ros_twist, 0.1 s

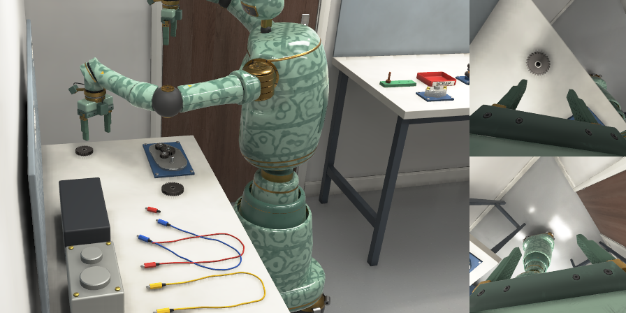R 493 -242 248, 0 0 -100, 0 -100 0, 110. L 594 325 75, -1 0 -100, -50 -87 0, 80. Base. Camera -62 2043 948, 10 -88 -46, -99 -15 7

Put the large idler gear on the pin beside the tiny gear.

right_twist: {linear: {x: 0.000, y: 0.000, z: 0.000}, angular: {x: 0.00, y: 0.00, z: 0.00}}
right_gripper: {position: 0.110}
left_twist: {linear: {x: 0.122, y: 0.032, z: -0.109}, angular: {x: 0.00, y: 0.00, z: 0.00}}
left_gripper: {position: 0.080}
cmd_vel: {linear: {x: 0.000, y: 0.000}, angular: {z: 0.00}}
